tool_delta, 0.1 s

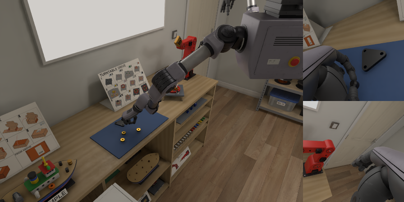R 518 246 1526, 0 100 0, -1 0 100, 96, tips 15 -12 123, 26 105 124, 5 106 125, -16 106 122, -40 102 103. L -144 842 1020, 0 100 0, 100 0 1, 3, tips 14 -33 108, 22 -57 110, 5 -45 63, -12 -42 57, -28 -39 52. Base. Camera 891, 0 54 84, 100 0 0

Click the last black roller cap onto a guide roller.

R500500500 L499499500500500500497t502493497i499508496m500500499r500500500l500500499 B485515501
